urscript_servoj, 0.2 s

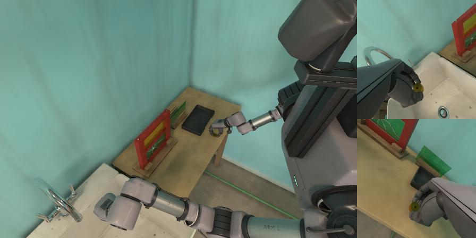R joints -45 42 100 -9 -27 70, 242 -507 815, 0 1 -100, 90 -43 0, 19, tips 15 31 124, 22 66 125, 5 64 125, -12 43 56, -28 40 51. L joints 38 -12 88 5 -92 -23, 632 137 1083, 0 0 -100, -87 50 0, 19, tips 15 -32 124, 22 -66 125, 5 -66 125, -12 -43 56, -28 -40 51. Torso joints 563. Base. Camera 392 379 1828, 8 -70 -71, -99 -12 1
servoj([-0.7934, 0.7349, 1.7416, -0.1551, -0.4789, 1.2264]) # right
rq_move(204) # right
set_thumb([0.015, 0.031, 0.124]) # right
set_index([0.022, 0.066, 0.125]) # right
set_middle([0.005, 0.064, 0.125]) # right
set_ring([-0.012, 0.043, 0.056]) # right
set_little([-0.028, 0.040, 0.051]) # right
servoj([0.6595, -0.2134, 1.5320, 0.0880, -1.6091, -0.4084]) # left
rq_move(204) # left
set_thumb([0.015, -0.032, 0.124]) # left
set_index([0.022, -0.066, 0.125]) # left
set_middle([0.005, -0.066, 0.125]) # left
set_ring([-0.012, -0.043, 0.056]) # left
set_little([-0.028, -0.040, 0.051]) # left
set_torso([0.563])
set_base([0.000, 0.000, 0.0000])

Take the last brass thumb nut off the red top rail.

servoj([-0.7459, 0.6793, 1.6912, -0.1376, -0.4623, 1.1492]) # right
rq_move(244) # right
set_thumb([0.019, 0.061, 0.111]) # right
set_index([0.021, 0.050, 0.119]) # right
set_middle([0.005, 0.050, 0.119]) # right
set_little([-0.027, 0.040, 0.051]) # right
rq_move(244) # left
set_thumb([0.018, -0.056, 0.115]) # left
set_index([0.021, -0.053, 0.121]) # left
set_middle([0.005, -0.055, 0.121]) # left
